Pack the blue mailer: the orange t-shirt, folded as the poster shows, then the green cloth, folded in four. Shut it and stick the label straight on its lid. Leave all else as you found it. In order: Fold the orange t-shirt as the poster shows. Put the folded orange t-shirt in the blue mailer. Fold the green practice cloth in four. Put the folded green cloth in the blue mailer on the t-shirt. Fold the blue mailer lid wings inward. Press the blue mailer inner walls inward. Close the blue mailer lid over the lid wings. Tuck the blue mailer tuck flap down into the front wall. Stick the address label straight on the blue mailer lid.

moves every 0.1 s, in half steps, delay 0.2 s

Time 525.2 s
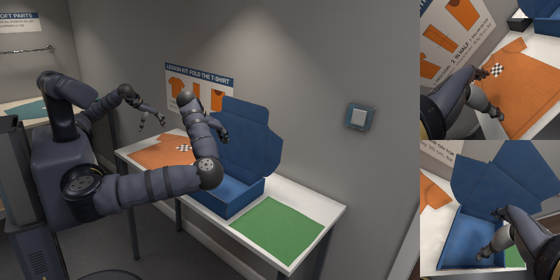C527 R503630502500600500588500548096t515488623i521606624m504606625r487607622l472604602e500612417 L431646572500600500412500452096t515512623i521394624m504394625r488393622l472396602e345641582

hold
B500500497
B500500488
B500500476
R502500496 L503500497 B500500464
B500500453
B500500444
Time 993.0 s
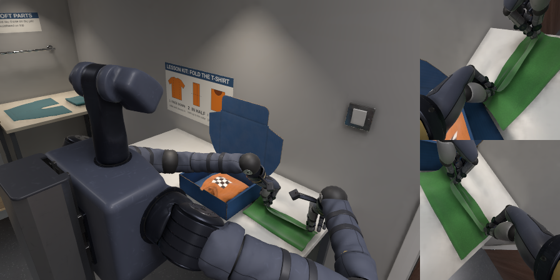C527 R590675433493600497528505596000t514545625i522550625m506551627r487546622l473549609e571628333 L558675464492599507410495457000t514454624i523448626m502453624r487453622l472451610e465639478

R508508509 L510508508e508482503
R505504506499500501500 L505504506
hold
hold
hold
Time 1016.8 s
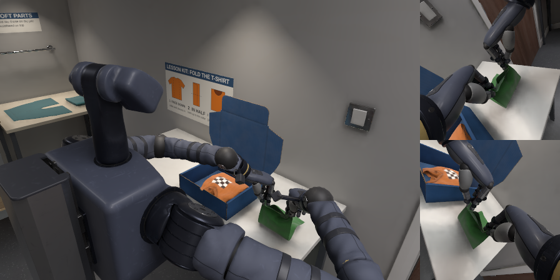C527 R570660432494598519513482597000t512547623i522551626m501550627r487547622l473549609e568618319 L553660447519598495403518486000t514459625i522449626m502453626r487453622l472451609e454629492

R516520521487500504500 L519518521496502514500
R517520519489500502500 L517520519497500511500
R516518518490500501500 L516520518497500508500
R515520516491500502500 L515520516498500507500
R513522518493500504500t507531483 L513522515498500507500
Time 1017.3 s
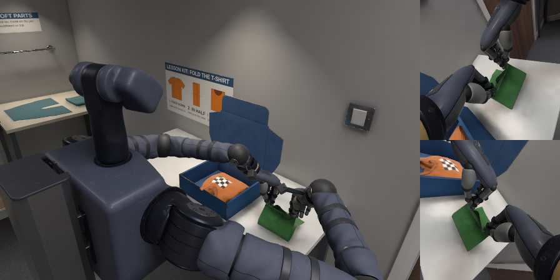C527 R575665437491599507513494599000t512547623i522552626m501550627r487547622l473549609e571622330 L558665452507599491401506487000t514459625i522449626m502453626r487453622l472451609e458628490

R513522515493498501500 L513524515498500507500
R513522515493500501500 L512522516497500506500
R512520513494500503500 L511520515497500506500
R511518515494500503500 L512518513497502506500
R512516513496500501500 L512516513498502504500
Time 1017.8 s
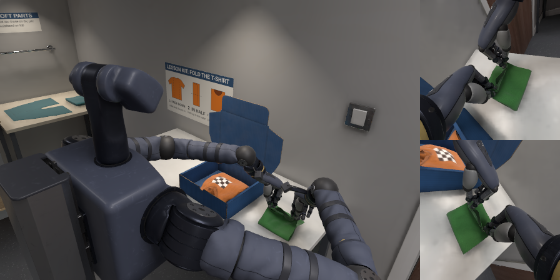C527 R578671441488599500513501599000t512547623i522552626m501550627r487547622l473549609e572625338 L561671456501599488401499487000t514458625i522449626m502452626r487453622l472451609e461629487

R512514513496500501500 L511514515498500504500
R512512513496500501500 L512510513498500504500
R511510512496500501500 L512508513498500504500
R511508512 L511508512
R511506512499500501500 L509506510500500503500
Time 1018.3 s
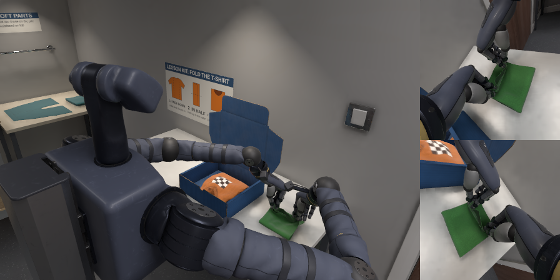C527 R581675445486599496512506599000t512548623i522552626m501550627r487547622l473549609e573627344 L565675460496599486401495488000t514458625i522449626m502452626r487453622l472451609e464629484

R507504507 L505504509
hold
R500500500499500499500
L500500500
hold
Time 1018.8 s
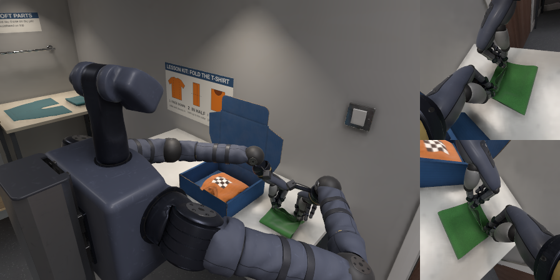C527 R583676446485599495512507599000t512548623i522552626m501550627r487547622l473549609e573628347 L566676461495599486401493488000t514458625i522449626m502452626r487453622l472451609e466629482

hold
hold
R500498500
hold
R501498499
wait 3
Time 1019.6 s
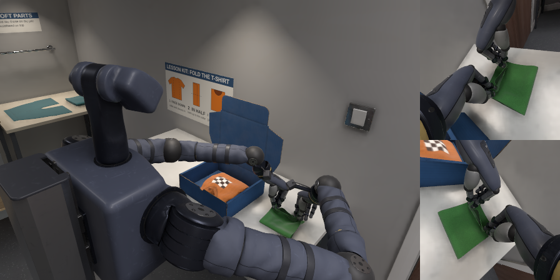C527 R583676446485599495512507599000t512548623i522552626m501550627r487547622l473549609e573628347 L566676461495599486401493488000t514458625i522449626m502452626r487453622l472451609e466629482

R501504501503500500500 L499504501
R501510501 L500508503500500497500
R501510499506500500500 L500510503502500493500
R500508500510500499500 L499510501500500492500m503510494
R501506501510502499500t506522489i497484493m503492494r500502500l500502500 L501506501502498490500t504473487i498516493m502506496r500498500l500498500e488504508
R503502503510506499500t504507497i498493497m502497497r500504500l500504500 L504502502503494489500t502488496i499505498m501500498r500495500l500496500
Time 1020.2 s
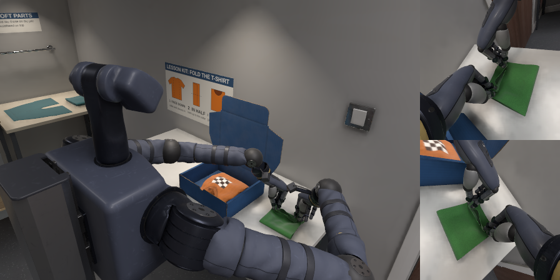C527 R583678447486599500512502599000t512548623i522552626m501550627r487547622l473549609e572629345 L566678462499599486401498488000t514458625i522449626m502452626r487453622l472451609e464631483

R501500504511508501500t503489501i499508500m502508499r500511500l500510500 L506500500503492489500t501505499i500494499m501490499r500487501l500491500
R500498503513506499500t503492501i498501499m502502498r500505500l500505500 L503500500502494490500t502502500i501499499m501495499r500495500l500495500
R503498503513506499500t503482502i498508498m502508498r500507499l500506500 L503498500503494489500t502511500i500489500m502489500r500493499l500492500
R500500503511506501500t501491501i499502499m501504499r500503500l500503500 L501498501503492489500t501507501i500495500m501495501r500497499
R500498503510506499500t500491500i500507500m500508500r500508500l500508500 L503498500503494489500t500508500i500493499m501493500r500492500l501493500
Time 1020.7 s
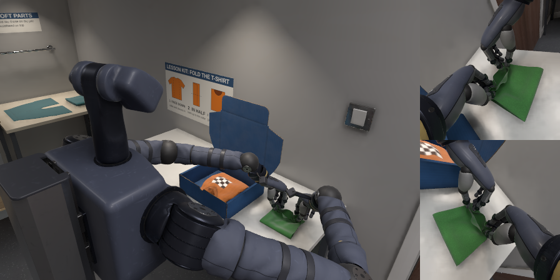C527 R584678448486598511518491598002t515538624i521556625m504555625r487555622l472557609e571630341 L568678462510599490402508482003t515462624i521444626m504444625r487444622l472443609e461633485

R501498501510508499500t500497500 L501498501503494489500t500503500i500498499m500497500r500495500l501495500
R503498503513508499500t500496500i500506501m500506501r500507500l500507500 L501498501503492489500t500505500i500496500m500495500r500494500l500494500
R501498504513506499500t500497500i500504500l500505500 L503498500505492490500i500497500r500496500l500495500
R503498503511506498500t500496500i500504500m500504500r500505500l500505500 L503498500505494490500t500505500i500496500m500496500r500495500l500495500
R503498503511506498500r500503500 L504498502505494490500i500497500
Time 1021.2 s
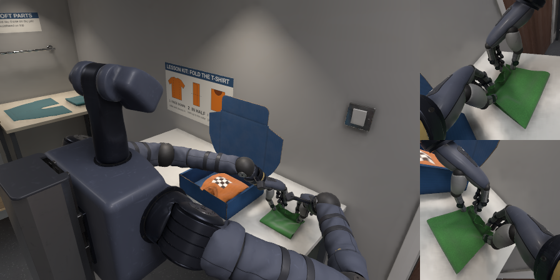C527 R585678449488597523524481595020t515529624i521565626m504565625r487565622l472567609e570632337 L569678463521598494405519475020t515471624i521436625m504435625r487435621l472433609e459636485

R503500503509504498500m500502500 L504498504505496490500
R505498506507502499500 L504500504506498492500
R508498506507500499500 L505500506506498495500
R508500506507500499500 L507498507506498495500
R507500507506500497500 L507498507506500495500
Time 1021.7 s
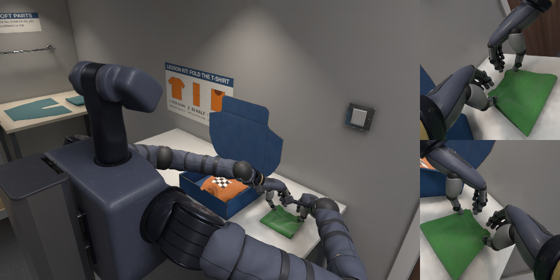C527 R586677451491595531527472592025t515527624i521567625m504567625r487568622l472570609e569633336 L571677464529596500408528473026t515474624i521433625m504433625r487432621l473430609e458639484

R505500506507500496500 L505500506506500495500
R507498505509500498500 L505500506507498493500
R508498506507500499500 L505500506507498493500e503500500
R508500506506500497500 L508498506506498495500e501500499
R505498506506500497500 L507498507504498496500e500504497
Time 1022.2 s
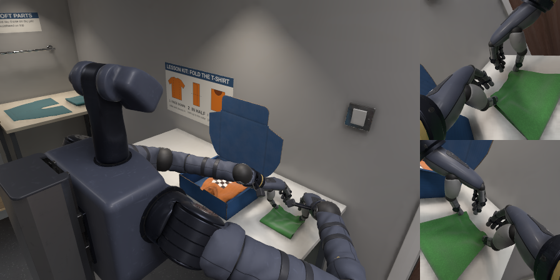C527 R588677453492592538526466590025t515527624i521567625m504567625r487568622l472570609e569634336 L573677466534594507410535474026t515474624i521433625m504433625r487432621l473430609e458640484

R504492504 L503492503
R501484499500500497500 L499484501501500499500
R499472493499502496500 L496472498
R496466487499504493500 L492466494
R490462480499504493500e503474473 L485462484
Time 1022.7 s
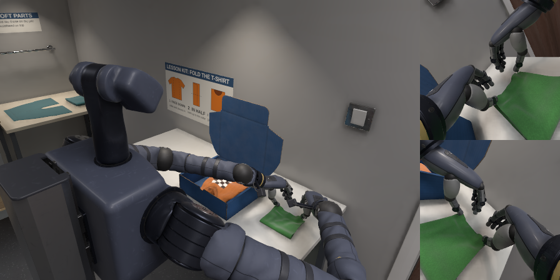C527 R589674453495592539526463589025t515527624i521567625m504567625r487568622l472570609e569633335 L573674467536593509411537475026t515474624i521433625m504433625r487432621l473430609e458639484

R481460474499502493500 L477462478
R476464470497502494500 L474464475
R476472470499502496500 L474472475
R485484481 L484484485e495492507
L495496494e498494504
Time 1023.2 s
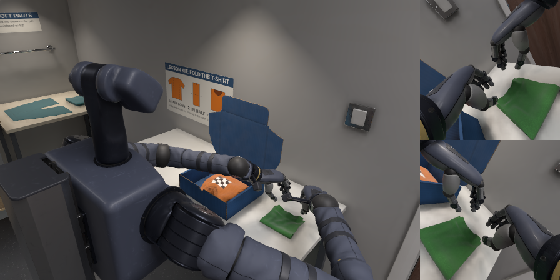C527 R585664446502592539526462589025t515527624i521567625m504567625r487568622l472570609e569627326 L568664461537593509411538475026t515474624i521433625m504433625r487432621l473430609e456637487

Le501498501
hold
R499500499
R499498487 L497500497500498497500
R498496474500502497500t500499500i500501500m500501500r500501500l500501500 L495502491500496497500
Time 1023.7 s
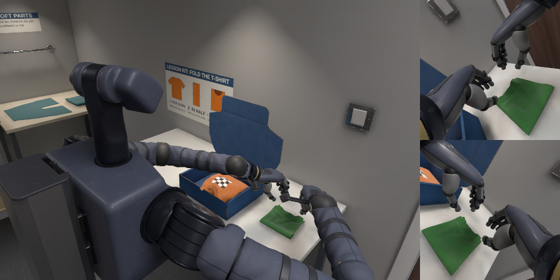C527 R584663445502592539526462589025t515527624i521567625m504567625r487568622l472570609e569627325 L567663461536593509411537475026t515474624i521433625m504433625r487432621l473430609e456636488

R498494464 L492506488503494497500
R496494460503502497500t500498500i500502500m500502500r500502500l500502500 L491506487503494497500
R495496456504502499500m500501500r500501500 L489506485502494496500
R492498453503502497500t500498500i500502500m500502500r500502500l500502500 L490506482503494494500
R493498450504504496500 L490508482503492494500
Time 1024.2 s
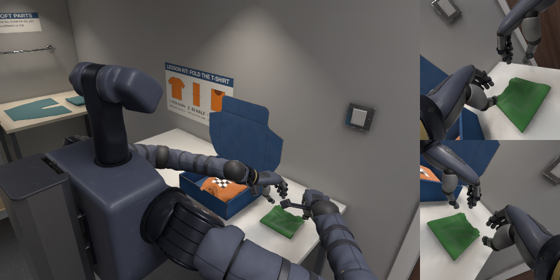C527 R584662435505591540527460588029t515525624i521569625m504569625r487570622l472572609e566622316 L565665458539591512413541471026t515474624i521433625m504433625r487432621l473430609e455640486

R491498446504504496500t500497500i500502500m500502500r500502500l500502500 L490508482502492496500
R487498444503504497500t500498500 L488506484502492496500
R486498445503504497500t500497500i500502500m500502500r500502500l500502500 L488506484503494494500
R484500450504502496500i500502500 L489506485503494494500
R482500454504502496500 L492504488502494496500
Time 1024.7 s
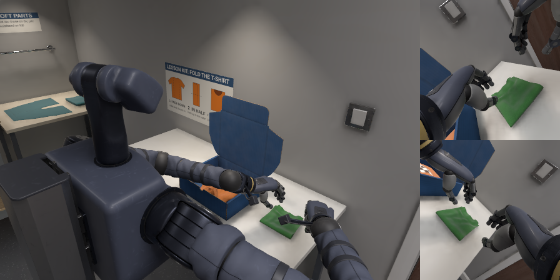C527 R581661421510590543528456585034t515522624i521571625m504571625r487572622l472574609e560610302 L562666453542589517418546466026t515474624i521433625m504433625r487432621l473430609e455645483

R481502458503504497500t500498500i500502500m500502500r500502500l500502500 L493504490500496497500
R482504459504504499500 L496502493
R482502462506502497500 L496502496501498499500e501498499
R482504459507502496500t500498500i500502500m500502500r500502500l500502500e468494464 L496502496501496499500
R478508452507504496500e458506460
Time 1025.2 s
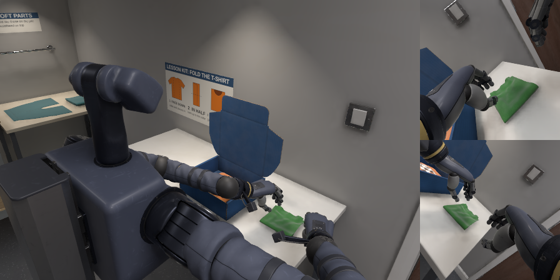C527 R577662409514587547529451582039t515520624i521574626m504574625r487574622l472576609e553599294 L561667451544588520420548463026t515474624i521433625m504433625r487432621l473430609e455647481

R473512446507506496500t500497500i500503500m500503500r500503500l500503500e449508452
R469516445509506495500m500502500e443514452
R469518447509504495500t501497500i500502500m500502500r500502500l500503500e440520455
R468518453509504495500e442520460
R471520462507504496500t500498500i500502500m500502500r500502500l500502500
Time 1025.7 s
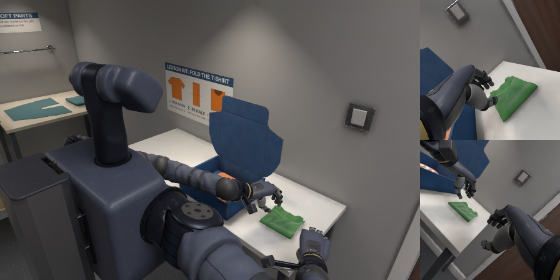C527 R570665395521582553530443576045t515517624i521577626m504577625r487578622l472580610e538602282 L560667451544587521421549463026t515474624i521433625m504433625r487432621l473430609e455647481

R472522472509504498500e475502485
R474526477510504496500t500498500i500502500m500502500r500502500l500501500e500492500
R477532483509502495500e522488512
R479534489509502495500i500502500m500501500r500501500l501501500e541490525 L500500500
R479532492507502496500t500499500i500501500e544496528
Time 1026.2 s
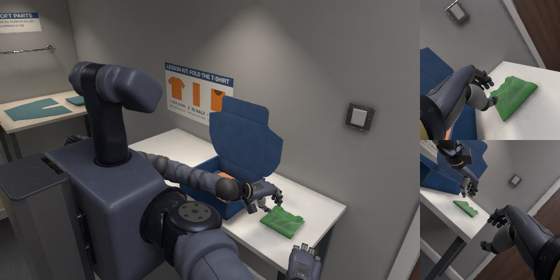C527 R562671387527576559530435570050t515514624i521579626m504580626r487580622l472582610e534602279 L560667451544587521421549463026t515474624i521433625m504433625r487432621l473430609e455647481

R482528495506502497500e541500528
R490516498
hold
hold
hold
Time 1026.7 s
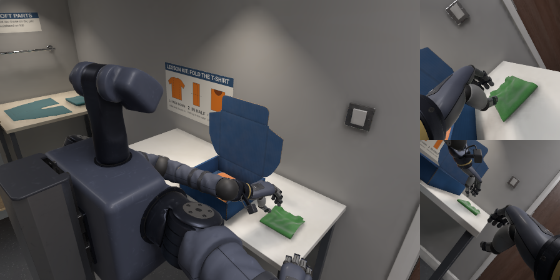C527 R559677386529573562530431566051t515514624i521580626m504580626r487580622l473582610e542602285 L560668451544587521421548463026t515474624i521433625m504433625r487432621l473430609e455647481

Lt504498500i500495501m500499500
Lt528485497i501476501m499488503r500495502l500499500
Lt547466485i503452492m499455502r499477503l496489500
Lt546449469i505438478m500437493r497446494l491470494
Lt521442457i504451475m501431475r496435478l489457483
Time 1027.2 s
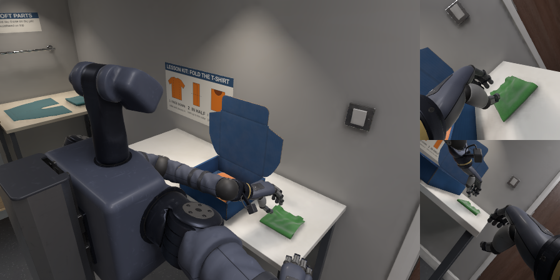C527 R559677386529573562530431566051t515514624i521580626m504580626r487580622l473582610e542602285 L560668451544587521421549463033t542461622i522409626m504417629r487425624l472428609e455647481

Lt496452462i503472480l492464481
Lt488472478i501489490r498478484l496477483
Lt490489492i500495494m500494493r499491492l499490491
Lt493497500r499495495l499494494
L503504497t496498500m500498498
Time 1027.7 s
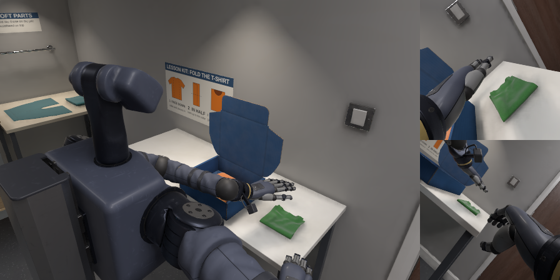C527 R559677386529573562530431566051t515514624i521580626m504580626r487580622l473582610e542602285 L560668451544587521421549463030t559398575i527358599m504348604r483359601l461380588e455647481

L506512492r500498498
L509520486501500499500
L511526485502498496500t501500500
L513530485m500500499
L512534484500498497500m500500499
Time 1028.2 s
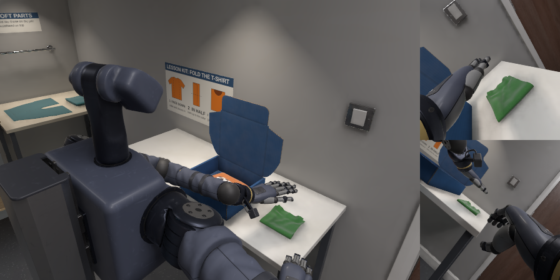C527 R559677386529573562530431566051t515514624i521580626m504580626r487580622l473582610e542602285 L562672448545587522422550462030t556396575i526357597m504346602r482355597l460377585e457649478

L511538485502498496500e507514481
L509538489503498497500t499500500
L506540495501498499500
L503540494m500500501
L500538497
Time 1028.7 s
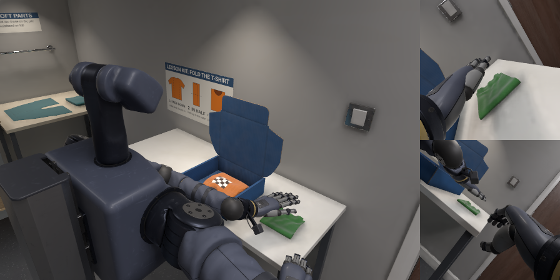C527 R559677386529573562530431566051t515514624i521580626m504580626r487580622l473582610e542602285 L565682445546585523424552461030t556396575i526357597m504346601r482355597l460377585e458654472

L500536500
L500532500m500501500
L500528500m500499499e500504494
L500518500m500500499
hold
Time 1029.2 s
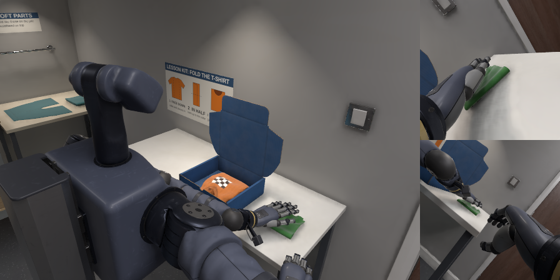C527 R559677386529573562530431566051t515514624i521580626m504580626r487580622l473582610e542602285 L565692444546585523424552461030t555396575i526357597m504347602r482355597l460377585e457657469

hold
hold
L500506500
L500518500
L500524500
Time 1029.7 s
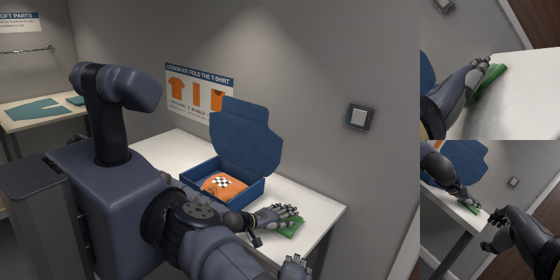C527 R559677386529573562530431566051t515514624i521580626m504580626r487580622l473582610e542602285 L566693444547585523424552461030t555396575i526357597m504347602r482355597l460377585e457657469

L500526500
L500524500
L500520500
L500514500
L501514501
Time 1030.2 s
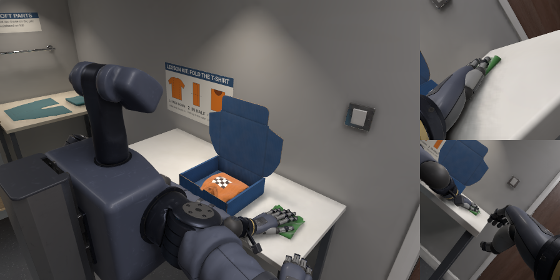C527 R559677386529573562530431566051t515514624i521580626m504580626r487580622l473582610e542602285 L566699444546586523424552461030t555396575i526357597m504347602r482355597l460377585e456659467

L501512501
hold
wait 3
Lt500499500
L500508500
L496508496
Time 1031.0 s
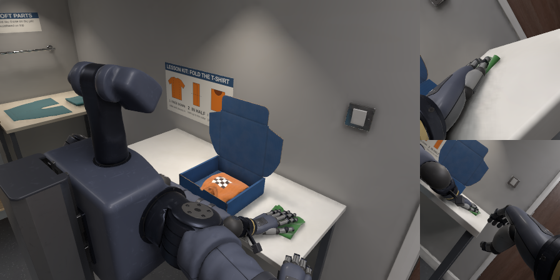C527 R559676386529573562530431566051t515514624i521580626m504580626r487580622l473582610e542602285 L565699444545587522423550461030t556396575i526357597m504347602r482355597l460377585e456659467

L491510490t501500500
L487510485t501500500
L482510484
L481510482t499499500
L480510481t501500500
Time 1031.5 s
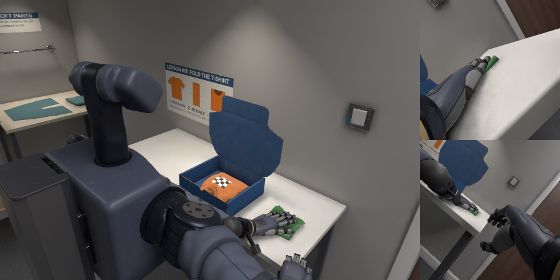C527 R559677386529573562530431566051t515514624i521580626m504580626r487580622l473582610e542602285 L563700442545587521422549461029t556396574i526357597m504347602r482355597l460377585e455660467

L481510479
L481510479t499500500
L479510476t501501500
L474514475t500500501
L477512478504498496500
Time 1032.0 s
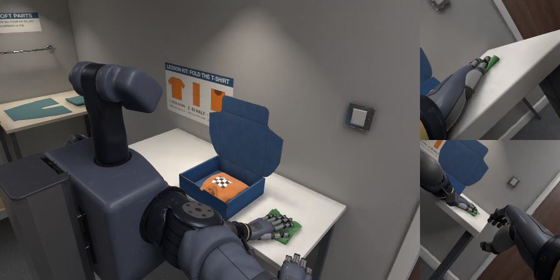C527 R559677386529573562530431566051t515514624i521580626m504580626r487580622l473582610e542602285 L559700436545587522423550461029t555396574i526357597m504347601r482355597l460377585e453663465

L477514478t500500501
L477516478t501500500
L477516478
L474514477t502501500
L477514478
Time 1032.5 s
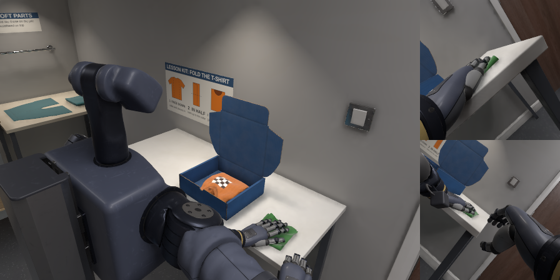C527 R559677386529573562530431566051t515514624i521580626m504580626r487580622l473582610e542602285 L553700430546586522424551461029t555395574i526357597m504347601r482355597l460377585e450667462

L477514478t502501501
L477514478
L478514479
L480516481t502501501
L480514483
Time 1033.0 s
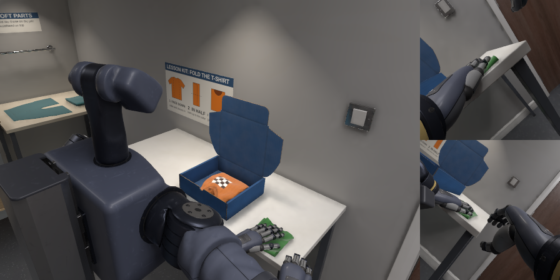C527 R559677386529573562530431566051t515514624i521580626m504580626r487580622l473582610e542602285 L548700424547586522424552461029t556396574i526357597m504347601r482355597l460377585e448670460

L481514485t501501501
L484514485t502502501
L485514487
L488512489t502502502
L490512492
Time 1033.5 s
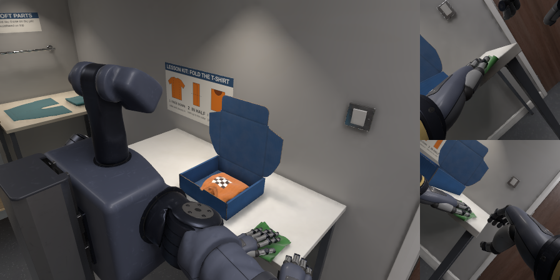C527 R559677386529573562530431566051t515514624i521580626m504580626r487580622l473582610e542602285 L544700419547585522424552461029t555395573i526357597m504347601r482355597l460377585e446672458

Lt502502503
Lt501502503
hold
hold
L497494503t501503504
L496480504
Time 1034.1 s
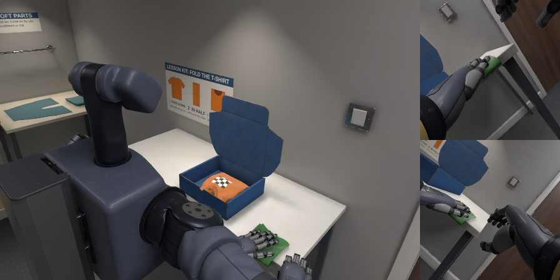C527 R559677386529573562530431566051t515514624i521580626m504580626r487580622l473582610e542602285 L543701418548585523425553461029t556396573i526357597m504347601r482355597l460377585e446672457

L497466506503498503500
L496458504t499499499e512488511
L497450506501500501500t499498498
L498446510
L496442514
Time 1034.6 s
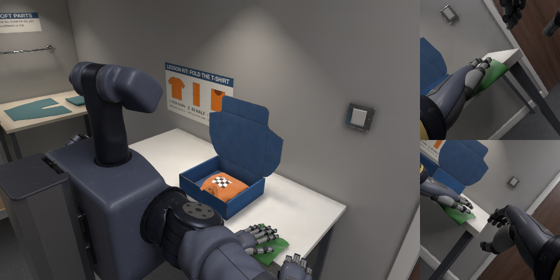C527 R559677386529573562530431566051t515514624i521580626m504580626r487580622l473582610e542602285 L542692419546585524424552461031t557398576i526357597m504347601r482355597l460377585e447670459

L496440517t499499499
L496442520t501500499e510482520
L496448522e509480524
L493454528497500500500t499500500
L487460533494502500500t499500500
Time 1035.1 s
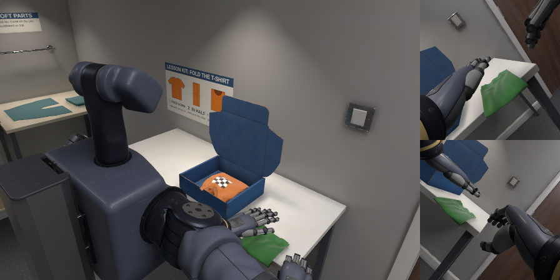C527 R559677386529573562530431566051t515514624i521580626m504580626r487580622l473582610e542602285 L541676423546586524424552461030t556396574i526357597m504347601r482355597l460377585e450666464

L480466540492502500500
L474468548490502498500
L469470558490502498500e455486552
L464472565490502498500e446482557
L458474570489502499500e433480558
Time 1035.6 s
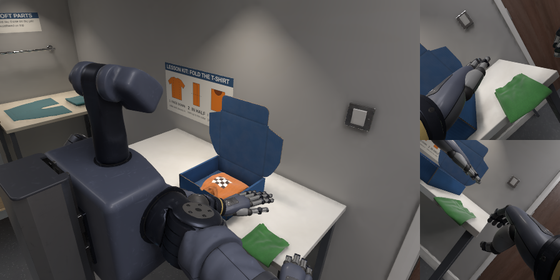C527 R559677386529573562530431566051t515514624i521580626m504580626r487580622l473582610e542602285 L536666434547587518423549459030t555396574i526357597m504347601r482355597l460377585e442663475

R499500501 L452476576489502499500e422478557
R496500504500502500500 L451474577489502499500e415472555
R491502508 L449474578489502499500e411464554
R488502508e518502514 L449474578490502498500e406458548
R487502509500502500500e520502517 L451474577487502498500e403454539
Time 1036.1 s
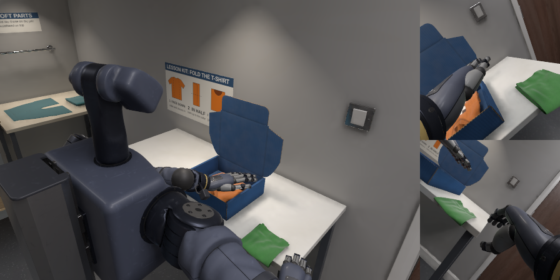C527 R558677387529573562531431566051t515514624i521580626m504580626r487580622l473582610e543602286 L523659454548588507423546456030t555396574i526357597m504347601r482355597l460377585e420655490

R485502513e522506518 L454474574482502495500e399450532
R485502513501502499500e522508518 L454472574476502492500
R482504513e522512518 L451472574472502493500
R481504515500502500500e522514521 L451472574471502491500
R482504516500504500500e524516524 L452472576471500491500
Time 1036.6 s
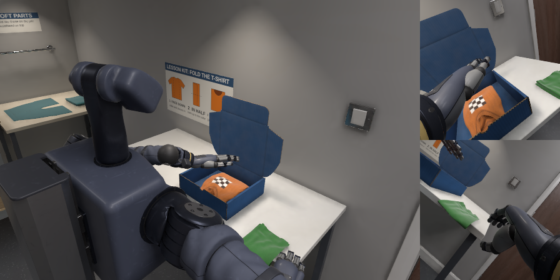C527 R555677390531572562531431565051t515514624i521580626m504580626r487580622l473582610e549604290 L510651475552585491424541450030t555396574i526357597m504347601r482355597l460377585e391641498

R482504516t500499500i500501500m500501500r500501500l500501500e526516525 L452472576471500491500
R482506516500502500500 L453472573471502491500
R482506519501502501500 L453472570471502491500
R482506519501504501500 L456474567472500490500
R481504517e519526526 L459478565472500490500e461478481
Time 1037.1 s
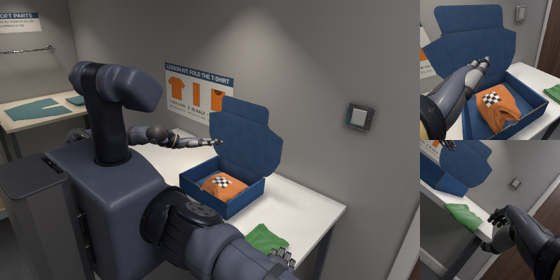C527 R550679395532572562533431564053t515513624i521581626m504581626r487581622l473583610e556609298 L497643495558575468426532441030t555396574i526357597m504347601r482355597l460377585e369622496

R481504517500502500500e516528523 L459480559472500490500e473494482
R481506517500502500500t500499500m500501500r501501500l500501500e513530526 L460482555474502492500
R482506519500504500500 L464482549474500489500
R483508520500504500500r500501500 L465484542474496489500
R483508520 L467488538474494489500
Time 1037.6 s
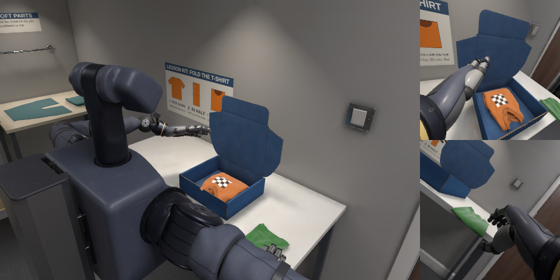C527 R544680400533572561535430563054t515512624i521581626m504581626r487581622l473584610e561616305 L485637511564559451428523434030t555396574i526357597m504347601r482355597l460377585e361618492

R483508520500502500500i500501500e506534527 L470488538475494487500
R485508522500504500500 L471488537477494486500
R486508521500504500500 L473490533478494488500
R489508521 L475492528478494490500e492512491
R491508519499502499500r500501500 L477492526478494490500e495520491
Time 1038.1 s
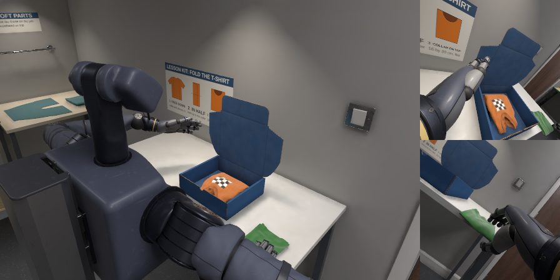C527 R540683406535572560537430561055t515512624i521582626m504582625r487582622l473584610e564625314 L477632522573538443435514426030t555396574i526357597m504347601r482355597l460377585e358618489

R489508518500504500500 L480494523479494489500e498524491
R491508517 L481494520482496489500e498522491
R494506517500502500500 L482496519483496491500e498520491
R495506515 L484498518485496492500e499518493
R494506514500502500500 L487498515486496494500e499516493
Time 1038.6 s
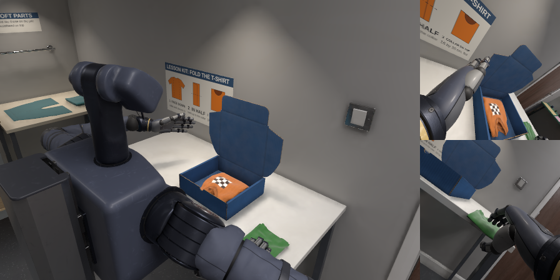C527 R537685411537572559539430560055t515512624i521582626m504582625r487583622l473584610e565632321 L471630528579520442440506421030t555396574i526357597m504347601r482355597l460377585e357624487

R494504511 L488498511489496494500e499516493
R497502506 L493498507493498495500
hold
hold
hold
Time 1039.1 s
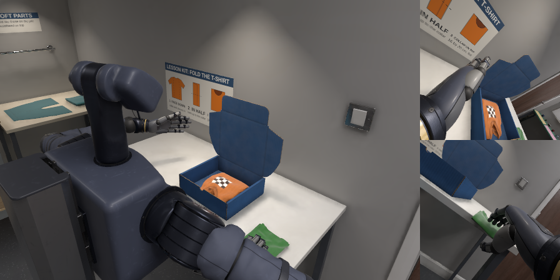C527 R536686414538572559539430560055t515512624i521582626m504582625r487583622l473584610e565635324 L468629532581510443442501418030t555396574i526357597m504347601r482355597l460377585e357627485

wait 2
Lt502501501i500501502m500500501
Lt517516510i499508510m500505506r500502502
Lt522544528i497518517m500518515r502510510l502503503
Lt503573543i496527521m500534520r503521517l505508509
Lt462590542i496526517m500536516r504524517l509515514
